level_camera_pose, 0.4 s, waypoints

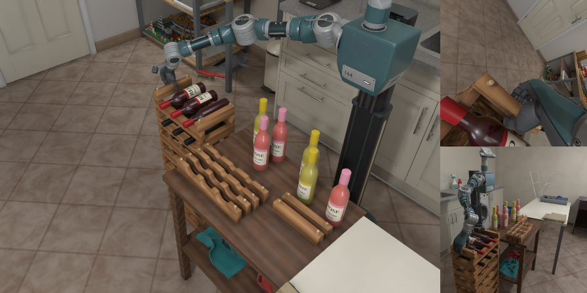R -233 1063 1613, 28 96 0, -66 19 73, 41, tips 16 20 125, 22 77 126, 4 75 125, -13 78 121, -28 81 109. Base. Camera 1146, -1 67 74, 100 1 0
R442766653528596500434519573041t500500500i500500500m500500500r500500500l500500500 B500500500

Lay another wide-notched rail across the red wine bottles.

R442766653528596500434519573039t499499500i499497500m500499500r500497500l500496500
